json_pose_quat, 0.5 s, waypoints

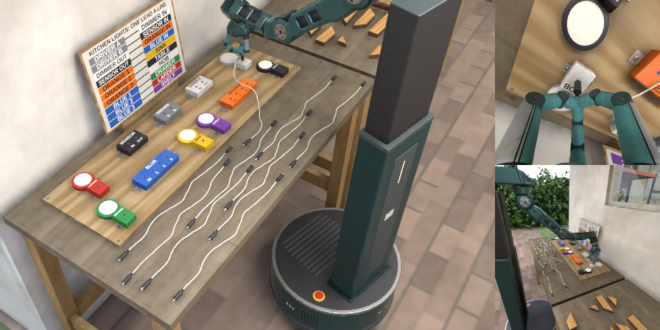R 617 -19 71, 3 5 -100, -31 95 4, 0, tips 0 -4 135, 7 4 136, -7 4 136. Base. Camera -769 1224 1346, 51 -48 -71, -68 -74 1
{"arm": {"position": [0.617, -0.019, 0.071], "rotation": [0.017, -0.154, 0.988, 0.020], "gripper": 0.000, "thumb": [0.000, -0.004, 0.135], "index": [0.007, 0.004, 0.136], "middle": [-0.007, 0.004, 0.136]}, "base": [0.000, 0.000, 0.000]}

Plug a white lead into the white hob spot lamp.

{"arm": {"position": [0.612, -0.024, 0.053], "rotation": [-0.001, -0.155, 0.988, 0.004], "gripper": 0.029, "thumb": [0.000, 0.017, 0.114], "index": [-0.023, -0.013, 0.100], "middle": [0.023, -0.013, 0.099]}}
